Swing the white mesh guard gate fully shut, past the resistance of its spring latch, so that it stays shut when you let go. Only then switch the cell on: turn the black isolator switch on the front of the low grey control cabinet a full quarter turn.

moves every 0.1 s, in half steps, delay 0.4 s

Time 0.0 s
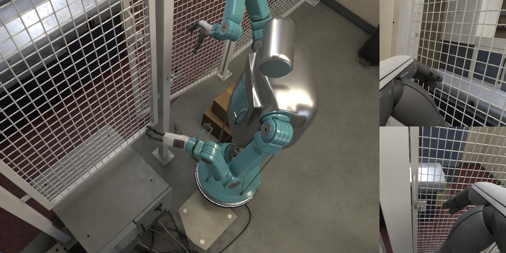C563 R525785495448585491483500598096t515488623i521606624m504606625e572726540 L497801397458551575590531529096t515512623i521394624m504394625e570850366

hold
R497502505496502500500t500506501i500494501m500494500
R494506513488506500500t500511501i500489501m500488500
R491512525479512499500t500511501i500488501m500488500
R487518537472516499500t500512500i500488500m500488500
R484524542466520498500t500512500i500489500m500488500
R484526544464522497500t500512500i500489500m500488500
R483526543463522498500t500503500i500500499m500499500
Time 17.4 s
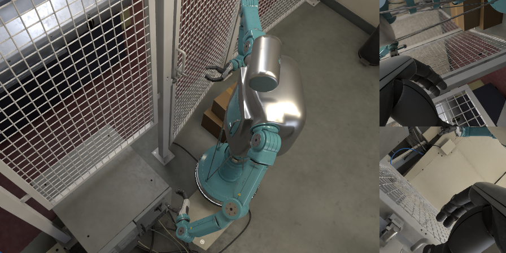C563 R553881523400493507493499400040t515519624i521574625m504575625e600824584 L511929361432546557436500423063t515492625i521414626m504414625e575859333

R500544500e491542499 L500542500e499540494
R500544500e490542501 L500544500e499540494
R500540500e490540501 L500542500e500540493
R500540500501500498500e490538501 L500540500e503540492
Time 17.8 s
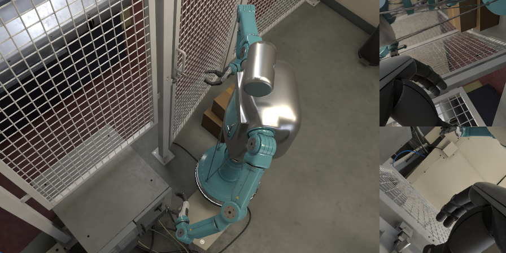C563 R553889522400493507493499400040t515519624i521574625m504575625e599831584 L511937361432546557436500423063t515492625i521414626m504414625e575865332

R500544500e488542500 L500544500e500542496
R500544500e488544500 L500544500e499540494
R500542500e490544501 L500542500e500538493
R500540500e490542501 L500540500e501538491
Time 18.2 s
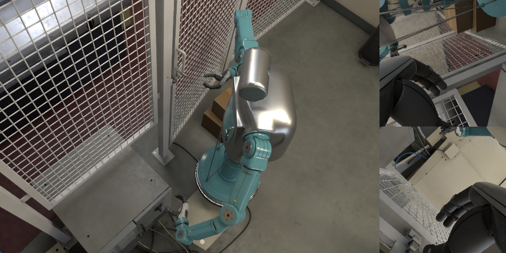C563 R553898523400493507493499400040t515519624i521574625m504575625e597840584 L511946361432546557436500423063t515492625i521414626m504414625e575874331

R500542500e488546500 L500542500e499540494
R500542500e488544500 L500542500e499540494
R500542500e488544500 L502542501501500498500e499538494
R500542500e488546500 L502544501e499540494
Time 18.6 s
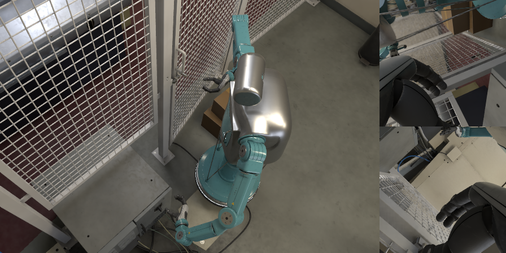C563 R553908523400494507493500400040t515519624i521574625m504575625e595851584 L511956361432546557436500423063t515492625i521414626m504414625e575885329

R500544500e487548499 L500544500e497540493
R500542500e486546500 L498542499e498538492
R500544500e487548499 L498544499e497540493
R500544500e487548499 L500544500e499540494
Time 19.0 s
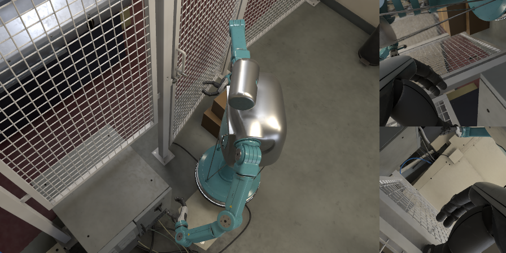C563 R553917523400494507493500400040t515519624i521574625m504575625e592861584 L511965361432546557436501423063t515492625i521414626m504414625e575893328

R500544500e487548499 L500544500e499538494
R500544500e487548499 L500544500e497538493
R500544500e486548500 L500544500e497538493
R500542500e484548499 L500542500e497536493
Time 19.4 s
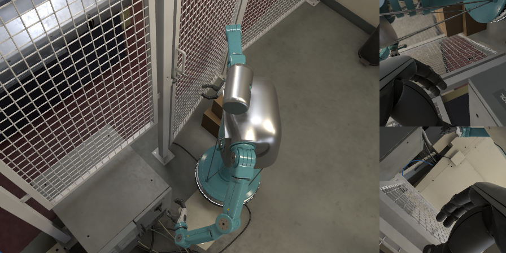C563 R553927522400494507493500400040t515519624i521574625m504575625e589871584 L511975361432546557436501423063t515492625i521414626m504414625e574902326

R500540500e486546500 L500540500e497536493
R500544500e487548499 L500542500e497538493
R500546500e487552499 L500546500e496540495
R500544500e487550499 L500544500e496538495
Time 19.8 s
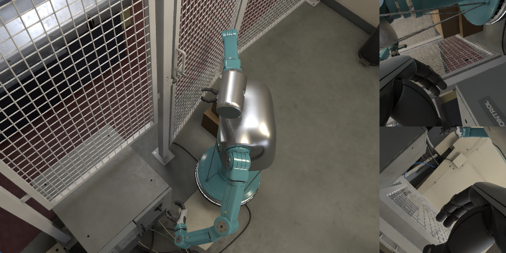C563 R553935523400494507493500400040t515519624i521574625m504575625e587879584 L511983361432546557436501423063t515492625i521414626m504414625e574908325

R500538500e486546500 L500538500499500502500e497532493
R500534500e486540500 L500532500e496526491
R500526500499500502500e486536500 L500526500e497522489
R500520500e490526501 L500518500e499518494
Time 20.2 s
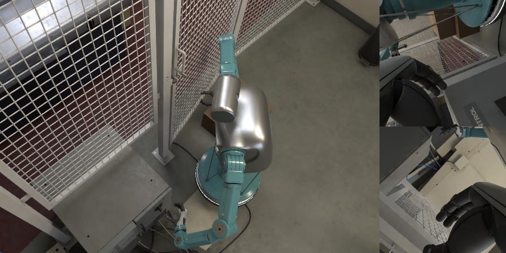C563 R553944523400494507493500400040t515519624i521574625m504575625e584889584 L511992361432546557436501423063t515492625i521414626m504414625e573916324

R500512500e496516500 L498512499e499512497
R503506499
hold
hold
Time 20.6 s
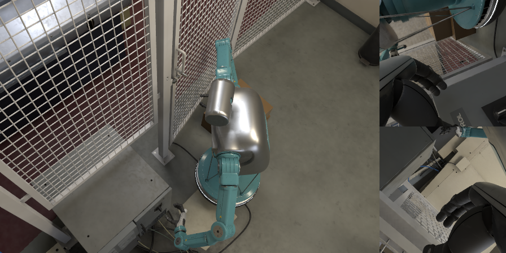C563 R553952523400493507493499400040t515519624i521574625m504575625e580899584 L511999361432546557436500423063t515492625i521414626m504414625e572922322

hold
hold
L496510502t500498500i500501500m500502500
L491520504t500495500i500504500m500505500
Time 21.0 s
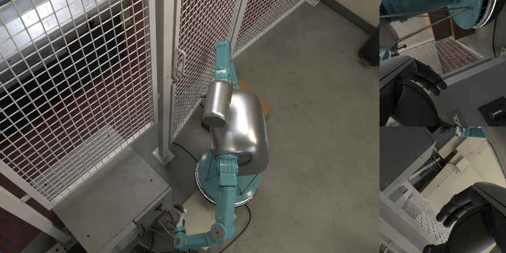C563 R553953522401493507493499400040t515519624i521574625m504575625e580900584 L510999361432546557436500423063t515492625i521414626m504414625e572923322

L481536507
L475546510t500496500i500504500m500505500
L471550513t500496500i500505500m500505500
L468550513499502502500i500505500m500505500
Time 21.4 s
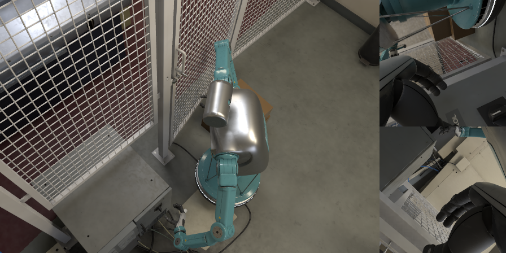C563 R553953522401493507493499400040t515519624i521574625m504575625e580900584 L510999361432546557436500423062t515492625i521414626m504415625e572924322

L466548517t500496500i500505500m500505500
L466542521500500500500t500496500i500505500m500505500
L470532522t500496500i500505500m500505500
L476522520t500496500i500506500m500505500
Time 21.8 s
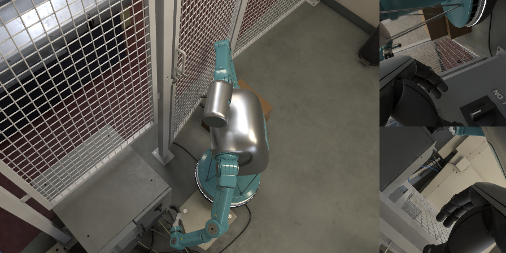C563 R553953522401493507493499400040t515519624i521574625m504575625e580900584 L504999364432545558435500424049t515486625i521421626m504422625e564936331

L482512515t500496500i500506500m500505500
L489508510t500495500i500506500m500505500
L495504504t500495500i500506500m500505500
Lt500495500i500506500m500505500
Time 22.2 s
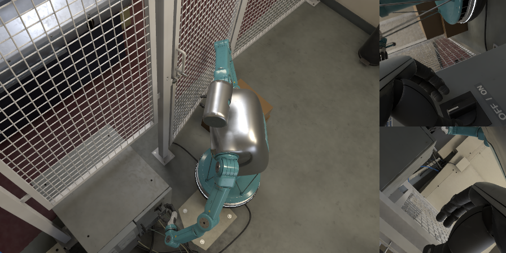C563 R553953522401493507493499400040t515519624i521574625m504575625e580900584 L498999368432545558435500424040t515482625i521426626m504427625e557942338

Lt500495500i500506500m500505500
Lt500495500i500506500m500505500
Lt499494500i500506500m500501500
Lt499494500i500506500
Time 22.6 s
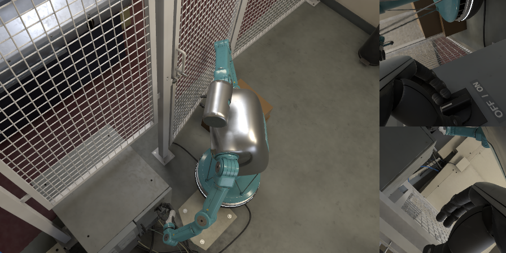C563 R553953522401493507493499400040t515519624i521574625m504575625e580900584 L496999369432545558435500424028t516477625i521433626m504433625e554944341

Lt500494500i500506500
Lt500494500i500507500
Lt500499499i500507499
Lt501485495i499510496m500506498
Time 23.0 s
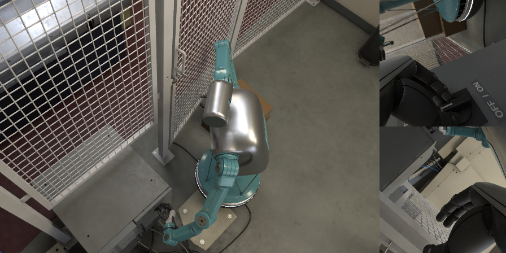C563 R553953522401493507493499400040t515519624i521574625m504575625e580900584 L496999369432545558435500424016t515470625i521441626m504436626e554943341

L500502500499500502500t503474490i499516492m500510496
L500500500494500506500t503475490i499514492m500509496
L502502501488500512500t503472489i498516492m501510496
L505504503481500519500t503470487i497519491m501511496
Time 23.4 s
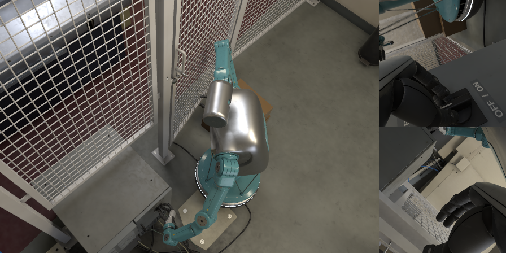C563 R553953522401493507493499400040t515519624i521574625m504575625e580900584 L496999369432545558435500424012t515468625i521446626m504436626e554943341

L507504504475498525500t503466484i498521489m501512495
L507504504472498527500t503463481i500523488m501512495
L507506504470500526500
L507506504470500526500
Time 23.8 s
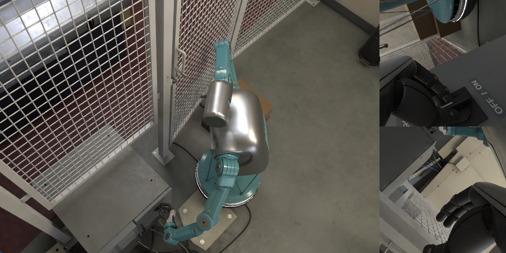C563 R553953522401493507493499400040t515519624i521574625m504575625e580900584 L496999370428543555436489424010t516467625i519446625m503437625e559942338

L506506501472500527500t501462481
L503504502473500528500t504466482i497524487
L503502502473498528500
L503502502472498527500t505470486i497523488
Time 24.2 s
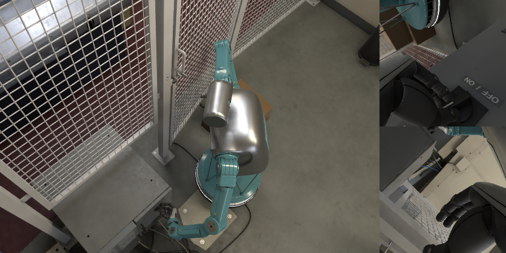C563 R553953522401493507493499400040t515519624i521574625m504575625e580900584 L497999370420539546441462429008t515465624i522446625m503438625e568938332

L503502502472500527500t505476490i497520490m501510496
L503502502473500528500t505473488i497522489m501511496
L503504502473500528500t506470485i497525487m501512495
L504504500473498528500t505468484i495526486
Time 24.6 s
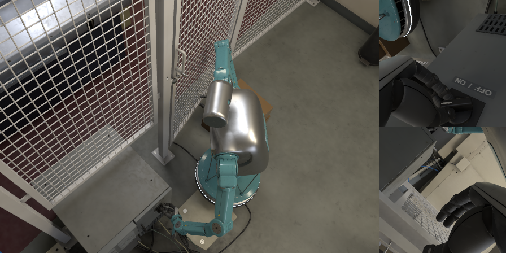C563 R553953522401493507493499400040t515519624i521574625m504575625e580900584 L497999371414532539450440437007t513463623i522445625m503438625e573937331

L503504502473498528500
L503504502473500528500m501512494
L503504502473500528500
L502502504473500528500
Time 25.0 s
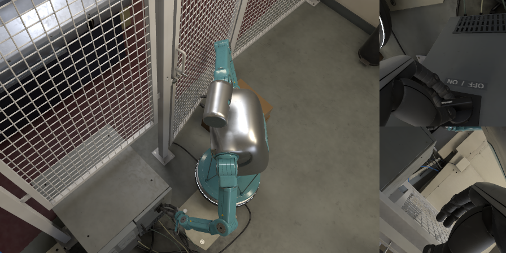C563 R553953522400493507493499400040t515519624i521574625m504575625e580900584 L498999371408519534466418454007t514463623i522444626m503438625e581939333

L502502504473500528500t507470485i497528485m502514494
L502502504473498528500
L501504503473498528500
L500504500473498528500m501511495
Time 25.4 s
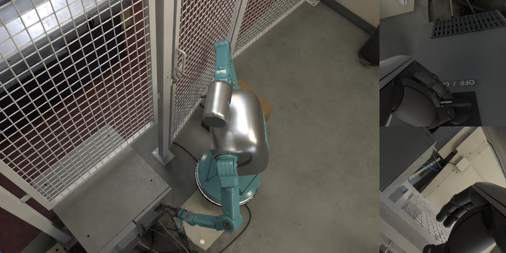C563 R553953522401493507493499400040t515519624i521574625m504575625e580900584 L498999371405507532484406472006t514462623i522443626m503438625e589945341

L499506497473498528500
L500504500479498522500t503467483m501506498
L502504501486498515500
L502502501492500509500
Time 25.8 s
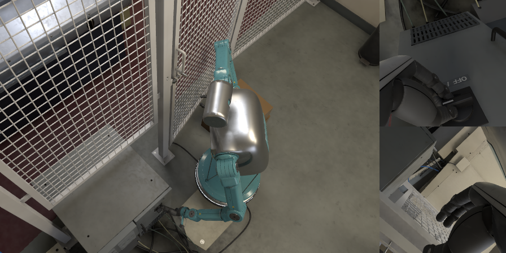C563 R553953522401493507493499400040t515519624i521574625m504575625e580900584 L498999372405496531500401488006t516463624i522444626m504441623e596951353

Lm500503499
hold
hold
L502498501505500496500t500482493i499515494m500501500
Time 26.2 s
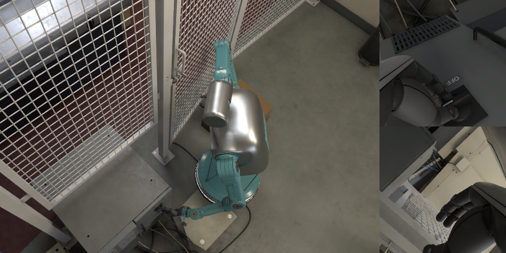C563 R553953522401493507493499400040t515519624i521574625m504575625e580900584 L498999371406487532514401502006t518465624i521444626m505444623e599958370

L502498501510500492500t500499500i500501500m501500500
L502498501510500492500t500501500i500499500m500499500
L500496500508500491500t500501500i499498500m500498500
L500498500506500494500t500501499i500498499
